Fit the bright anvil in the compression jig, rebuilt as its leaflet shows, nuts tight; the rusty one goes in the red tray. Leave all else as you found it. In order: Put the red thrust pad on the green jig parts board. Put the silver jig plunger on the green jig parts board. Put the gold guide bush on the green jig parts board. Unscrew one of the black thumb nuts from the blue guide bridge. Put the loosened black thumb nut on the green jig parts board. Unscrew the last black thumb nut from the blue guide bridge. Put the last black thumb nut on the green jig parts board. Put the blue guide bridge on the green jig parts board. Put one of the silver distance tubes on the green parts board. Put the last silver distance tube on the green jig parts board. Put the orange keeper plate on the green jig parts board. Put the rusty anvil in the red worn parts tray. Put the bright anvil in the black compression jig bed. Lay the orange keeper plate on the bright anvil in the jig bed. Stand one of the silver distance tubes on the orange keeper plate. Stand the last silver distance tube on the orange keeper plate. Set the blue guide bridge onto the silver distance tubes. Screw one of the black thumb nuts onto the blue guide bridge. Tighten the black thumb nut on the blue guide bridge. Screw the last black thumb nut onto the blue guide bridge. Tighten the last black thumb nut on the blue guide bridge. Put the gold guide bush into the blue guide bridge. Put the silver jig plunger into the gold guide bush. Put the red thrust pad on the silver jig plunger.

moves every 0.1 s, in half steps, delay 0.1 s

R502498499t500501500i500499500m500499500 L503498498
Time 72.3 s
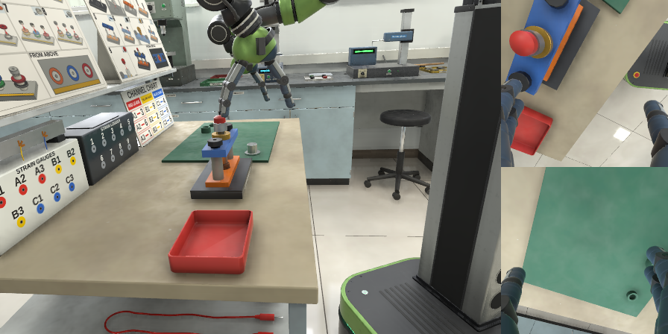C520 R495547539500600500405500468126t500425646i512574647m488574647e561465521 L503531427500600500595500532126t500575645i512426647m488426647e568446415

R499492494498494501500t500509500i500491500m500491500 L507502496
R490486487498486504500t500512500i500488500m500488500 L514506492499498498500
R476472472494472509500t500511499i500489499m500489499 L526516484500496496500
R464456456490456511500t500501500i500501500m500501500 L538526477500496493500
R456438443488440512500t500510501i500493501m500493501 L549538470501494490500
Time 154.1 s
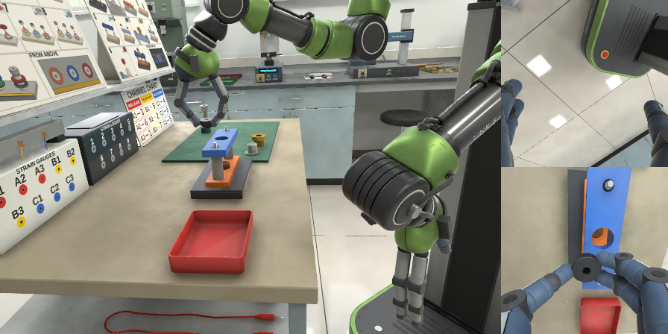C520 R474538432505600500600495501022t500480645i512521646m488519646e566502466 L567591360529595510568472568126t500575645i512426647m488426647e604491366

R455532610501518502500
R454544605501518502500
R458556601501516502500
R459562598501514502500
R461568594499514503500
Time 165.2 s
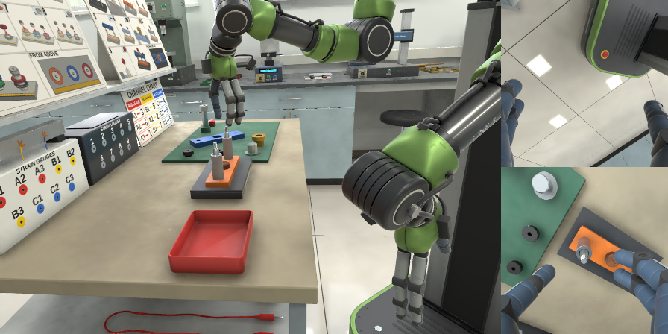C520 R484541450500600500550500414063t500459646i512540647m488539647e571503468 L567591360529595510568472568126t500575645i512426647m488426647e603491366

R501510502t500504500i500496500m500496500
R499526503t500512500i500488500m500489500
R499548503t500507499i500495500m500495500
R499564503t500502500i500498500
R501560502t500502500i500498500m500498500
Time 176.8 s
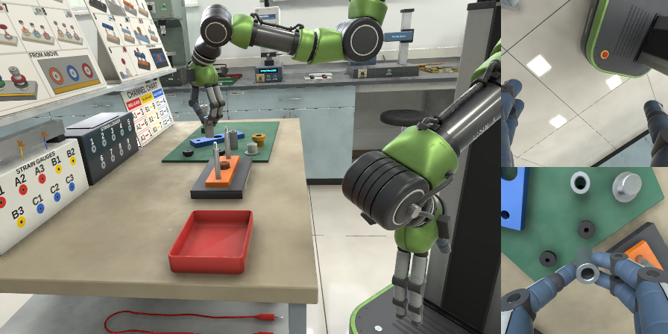C520 R470548475503600498576496435013t500485644i512516646m488515645e567503474 L567591360529595510568472568126t500575645i512426647m488426647e603491366

R488550584501510502500
R494546555
R496538528t500512496i500487495m500490496
R501530509
R503524501
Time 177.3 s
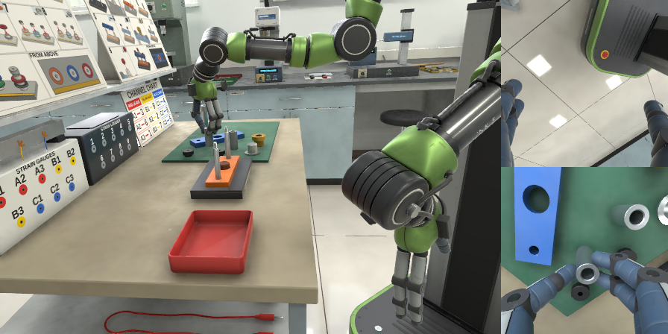C520 R467559490502600498573497431013t500485644i512516646m488515645e565502477 L567591360529595510568472568126t500575645i512426647m488426647e603491366

hold
R502504499
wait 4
R502496499t500506498i500494498m500495499
R502494499t500501500i500499500m500499500
R502492499t500499500i500502500m500501500
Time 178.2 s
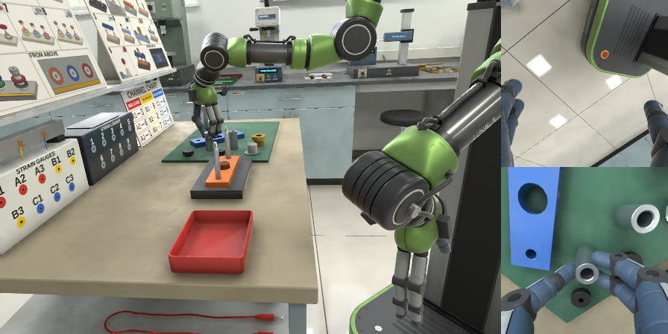C520 R467562490502600498573497431014t500484644i512516646m488515646e565502477 L567591360529595510568472568126t500575645i512426647m488426647e603491366

R503490501t500497500i500503500m500503500
R503482501t500497500i500503500m500504500
R505470497t500492500i500508500m500509500
R508450486500496500500t500484500i500516500m500517500
R512434469500490500500t500479501i500520500m500520501
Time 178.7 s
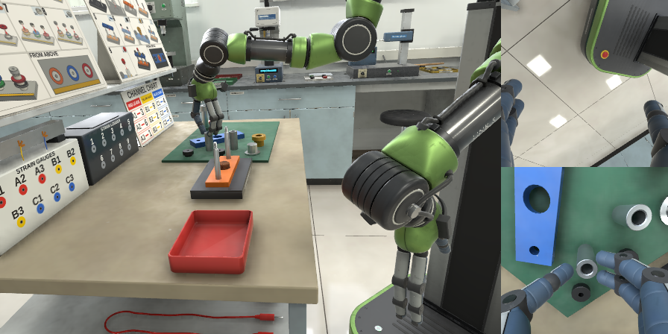C520 R467558489502600498573497431028t500477645i512523647m488522646e565502477 L567591360529595510568472568126t500575645i512426647m488426647e603491366

R518432442500480500500
R525440414498472501500m500509500
R532448396497466499500t500496500
R533452389498464501500
R533458386500462500500
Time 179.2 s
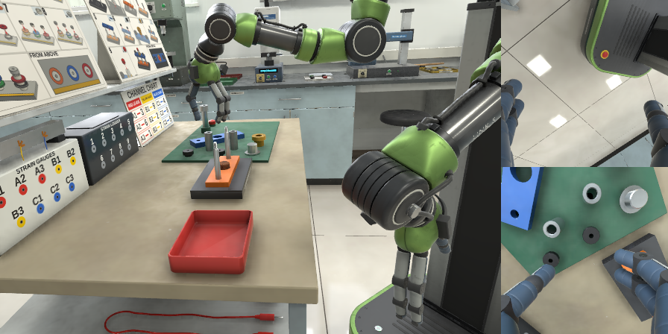C520 R471545473502600498584497446064t500459646i512540647m488540647e569504475 L567591360529595510568472568126t500575645i512426647m488426647e603491366

R534466383500460500500
R536476382500460500500
R534484383499460503500
R533494389499462503500
R530500400499466503500
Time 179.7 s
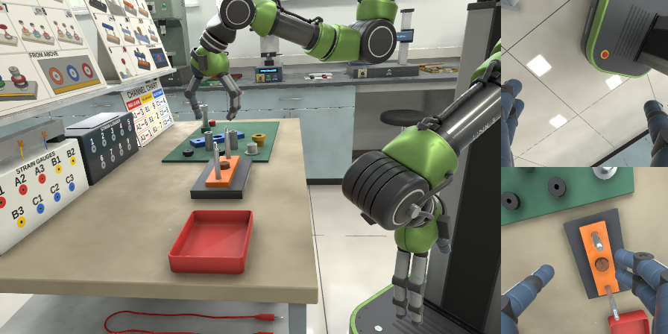C520 R478539447501600499597499474065t500458646i512540647m488541646e574504471 L567591360529595510568472568126t500575645i512426647m488426647e603491366

R523508427501476502500
R515514456500486500500
R507512481
hold
hold
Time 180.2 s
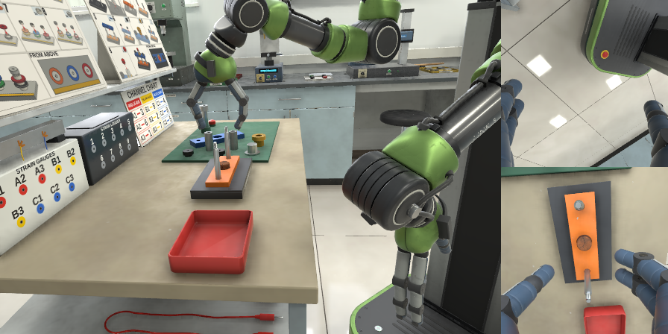C520 R482541434500600500599500489065t500458646i512540647m488541646e575504469 L567591360529595510568472568126t500575645i512426647m488426647e603491366

hold
R503512501
R503530501
R503558501
R503580501
R503594501
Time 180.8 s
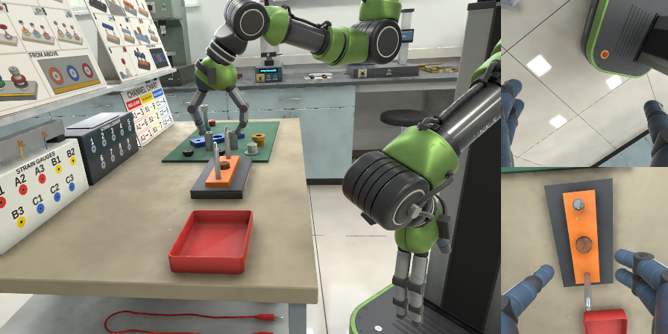C520 R482546434501600500599499489065t500458646i512540647m488541646e576505469 L567591360529595510568472568126t500575645i512426647m488426647e603491366

R503596501
R503578501
R503554501
R502526499499500503500
hold
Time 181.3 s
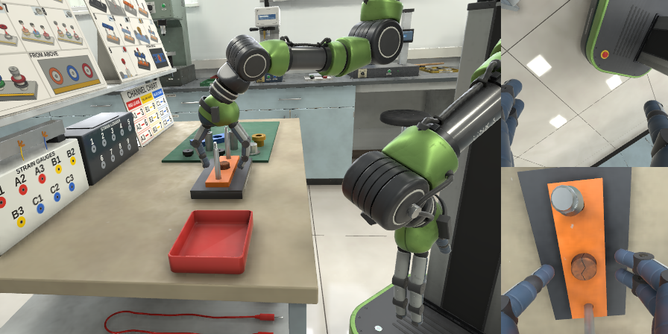C520 R482565434501600500599499489065t500458646i512540647m488541646e577505470 L567591360529595510568472568126t500575645i512426647m488426647e603491366

hold
hold
R503502501t500504500i500496500m500496500
R503504501t500512500i500488500m500488500
Rt500512500i500488500m500488500
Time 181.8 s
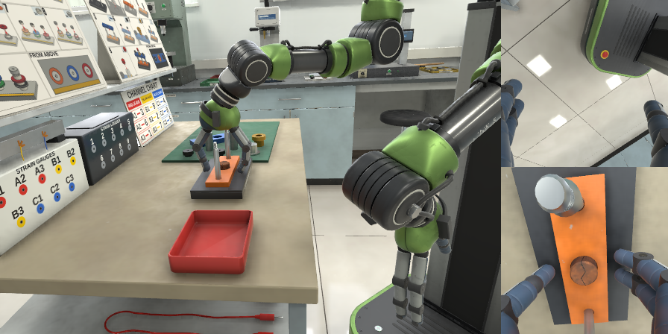C520 R482566434500600500599500489062t500460646i512539647m488539646e577505470 L567591360529595510568472568126t500575645i512426647m488426647e603491366

R501502502t500512500i500489500m500488500
Rt500504499i500498500m500498500
R501498502t500512496i500492498m500493498
R503490501499500498500t500519493i500485496m500486496
R503476501501500497500t500520493i500484496m500485496
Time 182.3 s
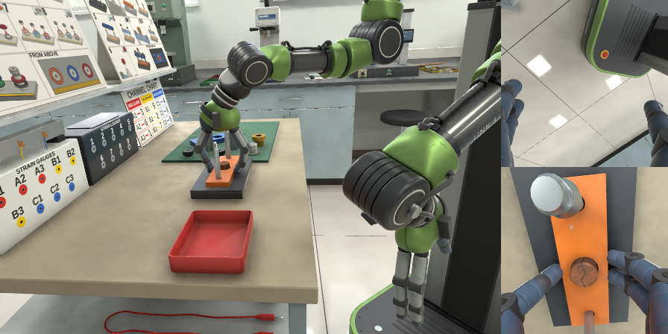C520 R482567434500600500599500489045t500469645i512531647m488531647e577505470 L567591360529595510568472568126t500575645i512426647m488426647e603491366

R503456501t500522494i500482496m500483496
R503438501
R503430501t500521494
R503428501
R503424501
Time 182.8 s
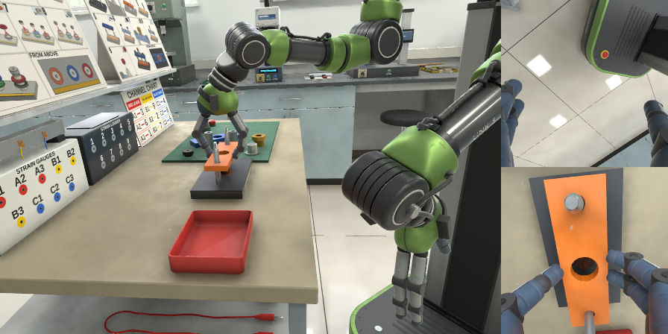C520 R482556434501600500599499489044t500469645i512530647m488531646e577505470 L567591360529595510568472568126t500575645i512426647m488426647e604491366

R503420501
R503412501
R503410505
R504420521500506500500
R507436545499514498500
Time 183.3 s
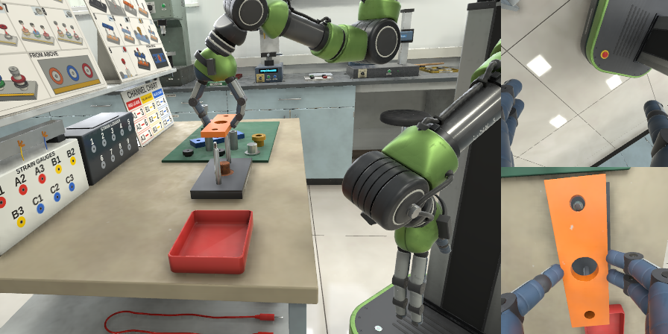C520 R482538435501600500599499489044t500469645i512530647m488531646e575504469 L567591360529595510568472568126t500575645i512426647m488426647e603491366

R510462578499524498500
R513482605500530500500
R515500620502536499500
R515508624502538499500
R515518624502538499500
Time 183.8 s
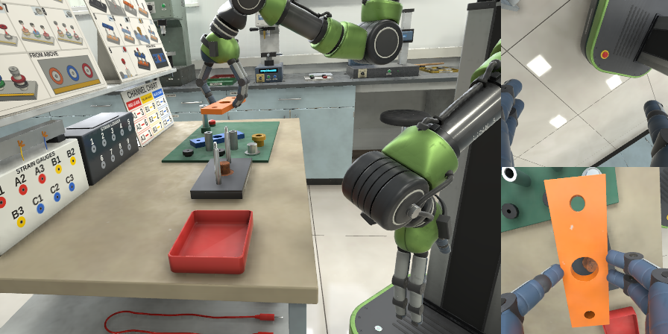C520 R484532455502600499595498468044t500469645i512530647m488531646e578505472 L567591360529595510568472568126t500575645i512426647m488426647e603491366

R514524623501536502500
R513532621501536502500
R515538620503536501500
R515540620503536501500
R514542618502536499500
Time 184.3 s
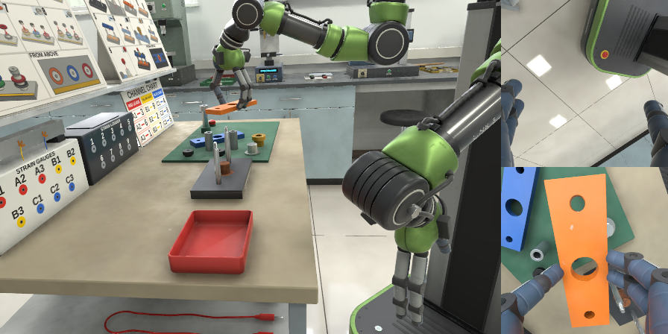C520 R487539482501600499582498442044t500469645i512530647m488531646e584506476 L567591360529595510568472568126t500575645i512426647m488426647e603491366

R514542618500536500500
R515542617501534502500
R515540617503534501500
R515540617503534501500
R514540618502536499500
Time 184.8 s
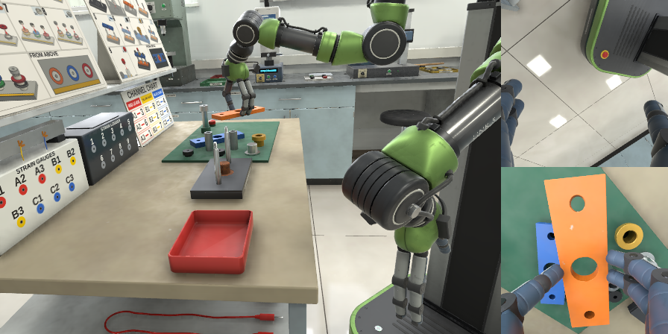C520 R490549509501600498563498422044t500469645i512530647m488531646e585506478 L567591360529595510568472568126t500575645i512426647m488426647e603491366

R512542619501536502500
R512540619501536502500
R514542615503534501500
R514542607502532499500
R511546591502528499500
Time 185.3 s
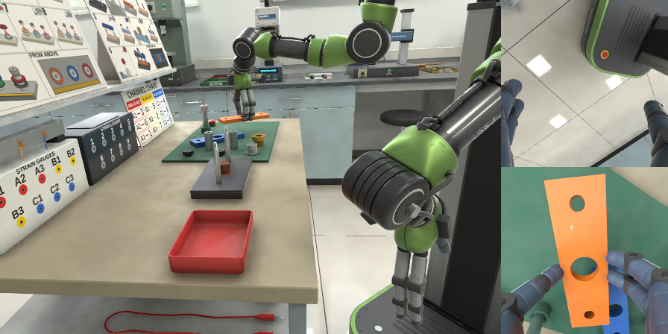C520 R493560535501600498539498408044t500469645i512530647m488531646e578505483 L567591360529595510568472568126t500575645i512426647m488426647e603491366

R507542561i500482494m500483495
R503538531501510502500
R501530509
R503524501
hold
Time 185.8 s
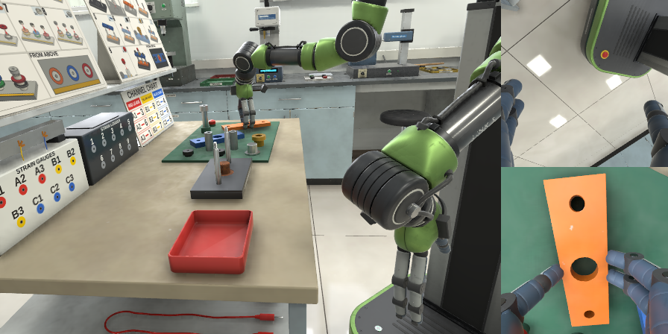C520 R494569546500600498529498404044t500469645i512530646m488530646e573504487 L567591360529595510568472568126t500575645i512426647m488426647e603491366

R502504499
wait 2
R502498499t500516496i500486497m500487497
R502496499t500505499i500495499m500495499
R502494499t500499500i500501500m500501500
R503490498t500498500i500502500m500502500
R503480498t500497500i500503500m500503500
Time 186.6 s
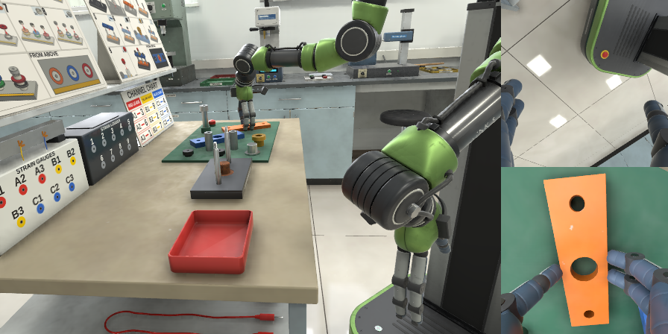C520 R493570546500600498529498404047t500467645i512532646m488532646e573504487 L567591360529595510568472568126t500575645i512426647m488426647e603491366

R503468493500498500500t500497500i500504500m500504500
R499454472500496500500t500493500i500507500m500507500
R497444445500494500500
R494446414500492500500
R491454390500488500500
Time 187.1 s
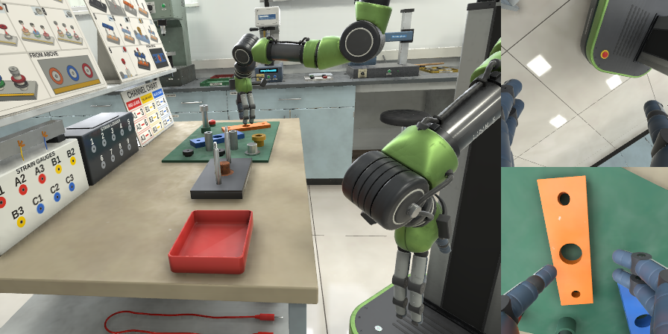C520 R493561540500600498531498405061t500460645i512538646m488539646e575504485 L567591360529595510568472568126t500575645i512426647m488426647e603491366

R490460377500486500500
R490462372500486500500
R490462372498488501500
R490464372497488499500
R488462374497486499500
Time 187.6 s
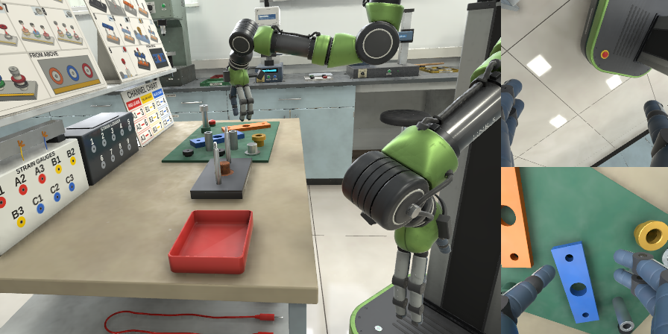C520 R490553512500600499540499409063t500459645i512539646m488539646e581506479 L567591360529595510568472568126t500575645i512426647m488426647e603491366

R488462374497486499500
R488464374498486501500
R490464372498486501500
R490464372498486501500
R489464371497486499500
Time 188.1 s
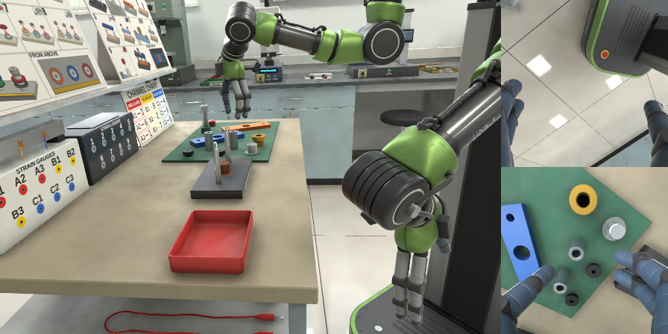C520 R487545484500600499550499414063t500459645i512539646m488539646e581506476 L567591360529595510568472568126t500575645i512426647m488426647e603491366

R487468372499486498500
R488472369500486500500
R488482369500486500500
R489488371500486500500
R489494375500488500500
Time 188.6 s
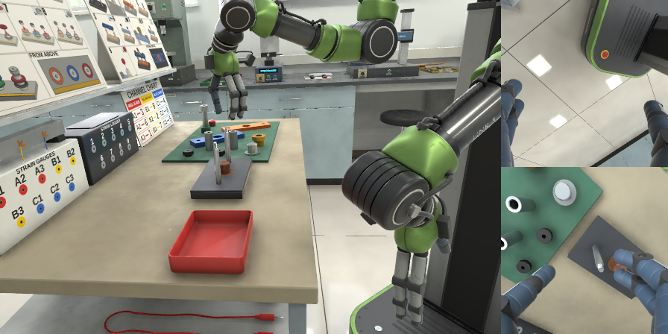C520 R484539454500600500559500420063t500459645i512539646m488539646e574504471 L567591360529595510568472568126t500575645i512426647m488426647e603491366

R492498388500488500500
R494508417
R496514448498494501500
R500512477
hold
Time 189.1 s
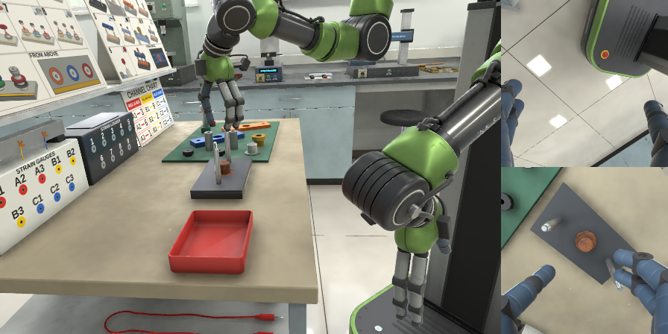C520 R482540434500600500565500424063t500459645i512539646m488539646e567502463 L567591360529595510568472568126t500575645i512426647m488426647e603491366

hold
hold
hold
R499510503t500505500i500495500m500495500
R498526504
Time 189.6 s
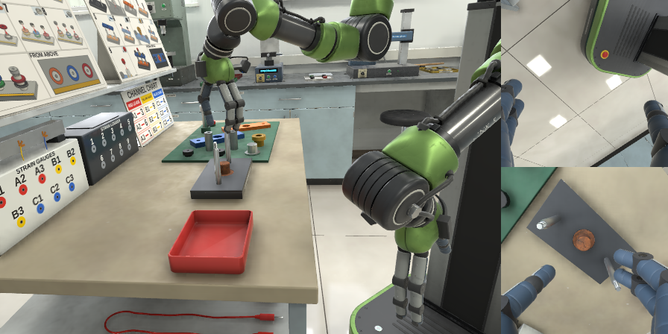C520 R482541434500600500565500424063t500460645i512539646m488539646e567502463 L567591360529595510568472568126t500575645i512426647m488426647e603491366

R498554504t500505500i500495500m500495500
R499576503t500505500i500495500m500495500
R501590502i500495500m500495500
R503590501t500501500i500499500m500499500
R503572501t500508499i500494499m500494499
